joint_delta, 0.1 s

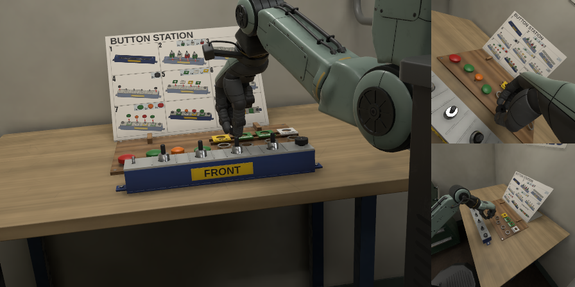R joints -15 -1 117 -6 -78 7, 554 121 76, 1 -1 -100, 99 11 0, 17, tips 20 37 148, 31 73 150, 8 73 150, -14 51 67. Torso joints 746. Base. Camera -371 326 331, 94 -16 -29, -19 -98 -7

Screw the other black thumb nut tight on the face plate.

R450512504525483468485t501514496i499493498m500493497r500500500 B500500500
